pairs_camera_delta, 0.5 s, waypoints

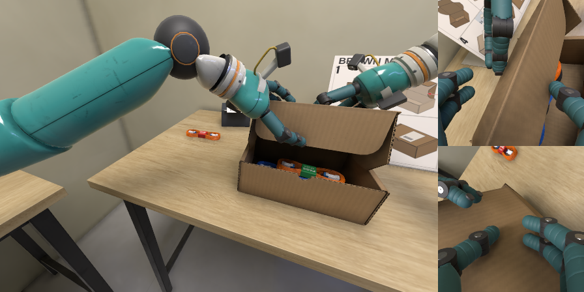R 202 -57 355, -68 42 59, 71 22 67, 25, tips 0 -22 145, 12 21 146, -12 21 146. L 145 -53 322, 83 32 47, 1 82 -57, 85, tips 0 52 145, 12 -50 147, -12 -50 147. Base. Head 20 30. Camera 271, 0 -87 -50

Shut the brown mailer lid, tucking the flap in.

R: position x=-2 y=+4 z=-2 rotation rx=-0.5 ry=-0.4 rz=-0.5 grip=-1 thumb thumb_x=+0 thumb_y=+0 thumb_z=+0 index index_x=+0 index_y=+0 index_z=+0 middle middle_x=+0 middle_y=-3 middle_z=+0 | L: position x=+0 y=+7 z=+4 rotation rx=+0.2 ry=-0.2 rz=-0.1 grip=-2 thumb thumb_x=+0 thumb_y=-2 thumb_z=+0 index index_x=+0 index_y=-1 index_z=+0 middle middle_x=+0 middle_y=+0 middle_z=+0 | base forward=+1 left=+0 turn_left=+0.0 | head pan=-0.9 tilt=-0.1
